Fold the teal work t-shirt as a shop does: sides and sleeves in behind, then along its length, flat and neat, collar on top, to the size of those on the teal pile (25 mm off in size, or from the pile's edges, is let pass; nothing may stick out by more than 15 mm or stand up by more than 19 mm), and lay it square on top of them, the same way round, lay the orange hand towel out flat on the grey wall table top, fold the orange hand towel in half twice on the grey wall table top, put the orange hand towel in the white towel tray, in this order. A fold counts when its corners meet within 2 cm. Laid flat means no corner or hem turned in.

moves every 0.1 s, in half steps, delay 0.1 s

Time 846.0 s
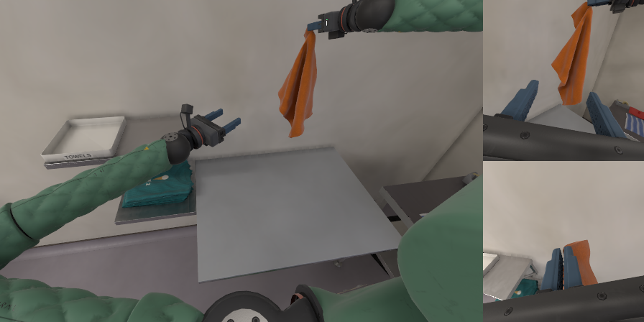C542 R563542462450531581585501553004e698514349 L498595409568496573573500432071e376602276

B502468500
B502474500
B501481500
B501489500
hold
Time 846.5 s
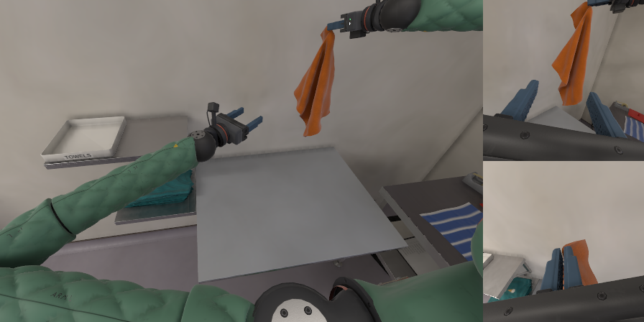C542 R577542465450531581585501553004e711514351 L512595411568496573573500432071e388602278

hold
hold
hold
hold
hold
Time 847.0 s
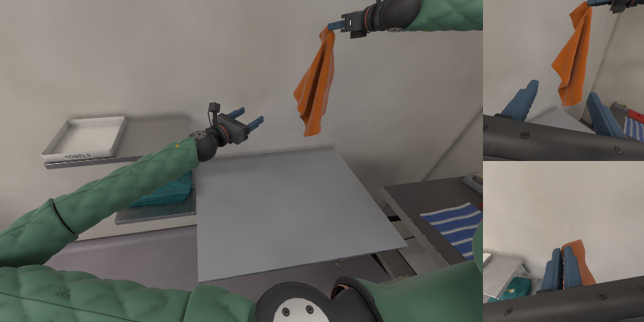C542 R576542465450532581585500553004e711514351 L511595411568495573573500432071e388602279

hold
hold
hold
hold
hold
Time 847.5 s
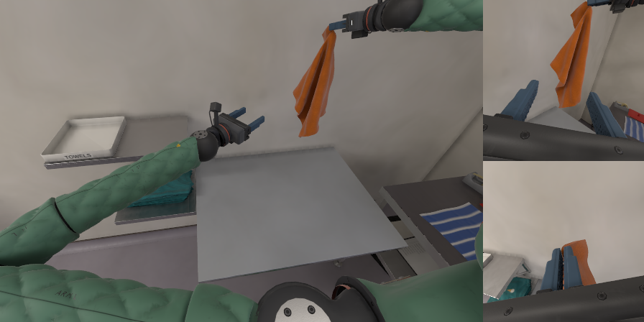C542 R577542465450531581585500553004e711514351 L512595411568496573573500432071e388602279

hold
hold
hold
L505496498
hold
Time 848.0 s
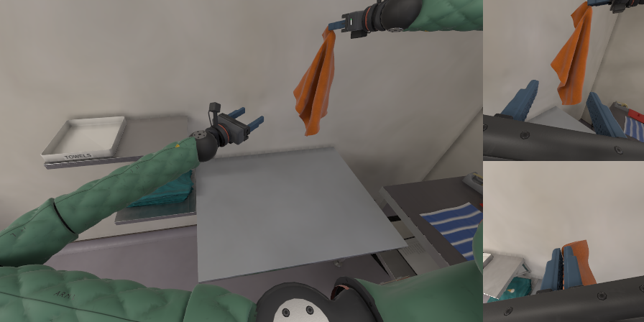C542 R577542465450531581585500553004e711514351 L512595411568496573573500432071e388602279

hold
hold
hold
hold
hold
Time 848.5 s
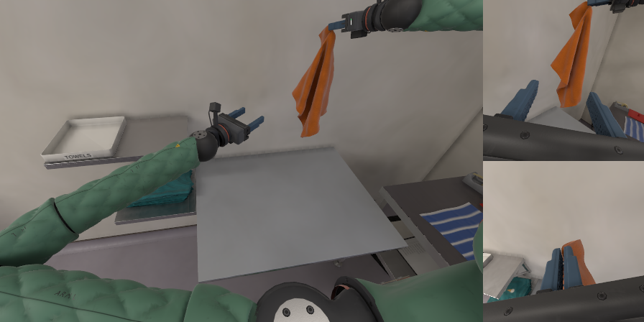C542 R576542465450531581585500553004e711514351 L512595411568496573573500432071e388602279

hold
hold
hold
hold
hold
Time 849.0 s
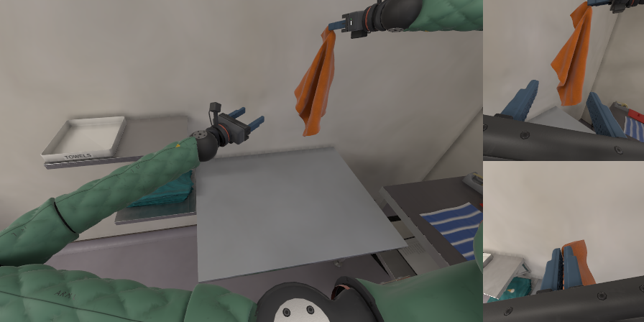C542 R577542465450531581585500553004e711514351 L512595411568496573573500432071e388602279

hold
hold
hold
hold
hold
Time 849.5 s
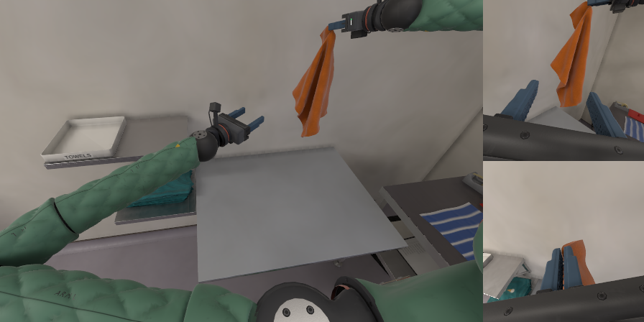C542 R576542465450531581585500553004e711514351 L512595411568496573573500432071e388602279

hold
hold
hold
hold
hold
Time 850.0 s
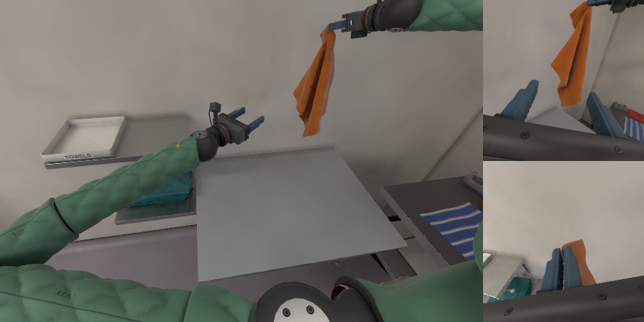C542 R576542465450531581585500553004e711514351 L512595411568496573573500432071e388602279

hold
hold
hold
hold
hold
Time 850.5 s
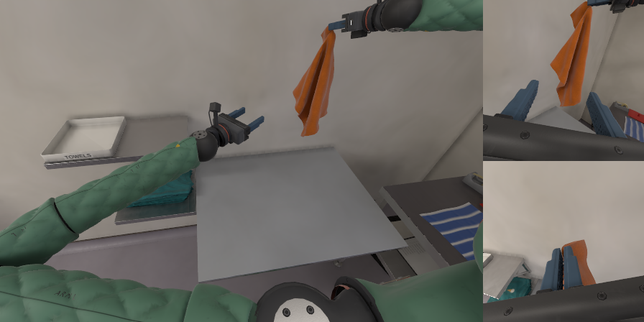C542 R576542465450531581585500553004e711514351 L512595411568496573573500432071e388602279

hold
hold
hold
hold
hold
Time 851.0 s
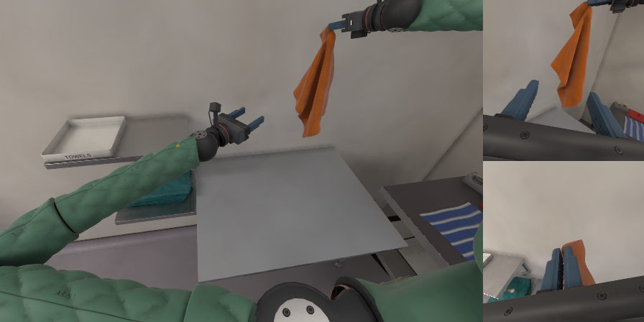C542 R576542465450531581585500553004e711514351 L512595411568496573573500432071e388602279

hold
hold
hold
hold
hold
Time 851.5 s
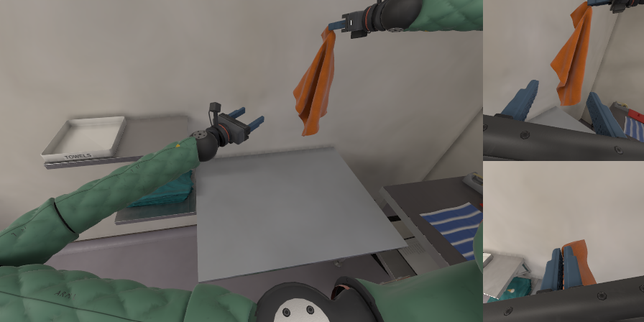C542 R576542465450531581585500553004e711514351 L512595411568496573573500432071e388602279

hold
hold
hold
hold
hold
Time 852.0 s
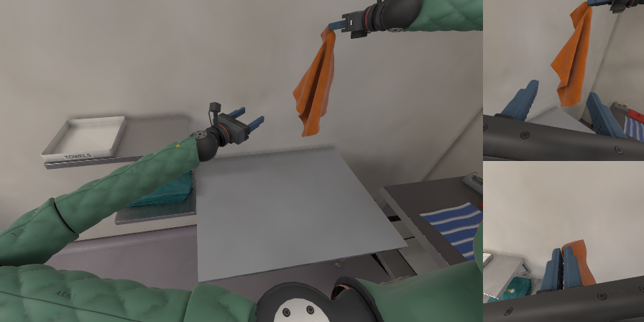C542 R576542465450531581585500553004e711514351 L512595411568496573573500432071e388602279

hold
hold
hold
hold
hold
